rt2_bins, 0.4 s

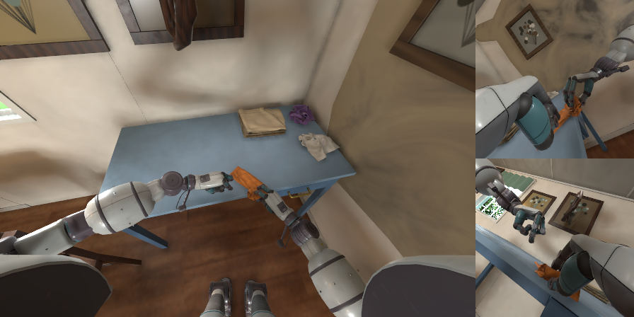R 442 -103 819, 65 48 -59, 48 35 81, 9, tips 21 41 154, 30 71 155, 6 71 156. L 452 40 874, 17 -56 -81, -24 77 -59, 0, tips 30 -54 100, 26 -59 153, 8 -55 93. Base. Head 0 52. Camera 102 0 1541, 61 0 -79, 0 -100 0

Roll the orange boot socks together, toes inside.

0 130 129 135 105 159 126 254 128 128 128 128 128 128 128 128 128 126 130 128 128 129 125 255 128 128 128 128 128 128 128 128 128 128 128 128 128 128
